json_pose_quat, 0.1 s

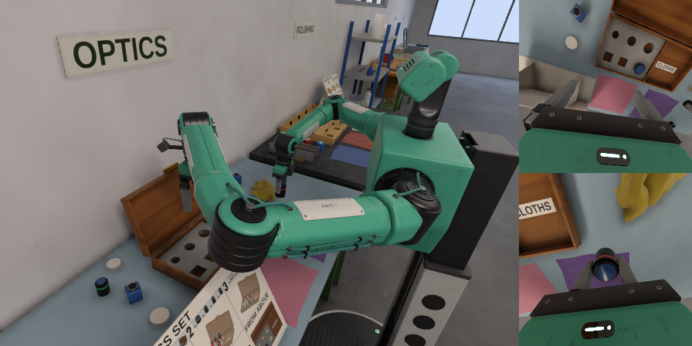R 467 -232 130, 0 0 -100, -15 -99 0, 45. L 599 242 337, 0 0 -100, 0 -100 0, 110. Base. Camera 226 898 829, 25 -84 -48, -95 -32 6
{"right": {"position": [0.467, -0.232, 0.130], "rotation": [0.001, 0.997, -0.076, 0.002], "gripper": 0.045}, "left": {"position": [0.599, 0.242, 0.337], "rotation": [0.000, -1.000, 0.000, 0.001], "gripper": 0.110}, "base": [0.000, 0.000, 0.000]}

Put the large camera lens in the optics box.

{"right": {"position": [0.497, -0.193, 0.131], "rotation": [-0.001, 0.997, -0.076, 0.004], "gripper": 0.035}, "left": {"position": [0.599, 0.242, 0.336], "rotation": [0.000, -1.000, 0.000, 0.000]}}
